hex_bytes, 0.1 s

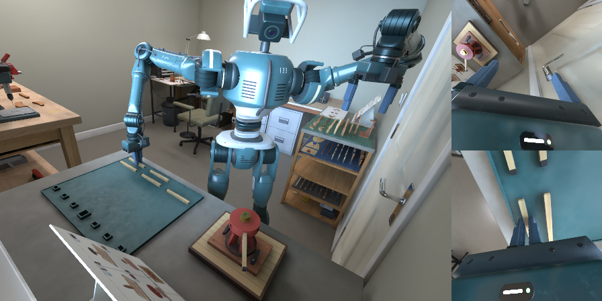R -362 549 862, 1 100 0, -57 1 -82, 9. L 418 127 595, 0 100 0, 99 0 11, 110. Base. Camera 575, 5 46 89, 99 -10 0

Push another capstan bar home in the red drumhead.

84C813780800800800FEC800800800800800800000800800800
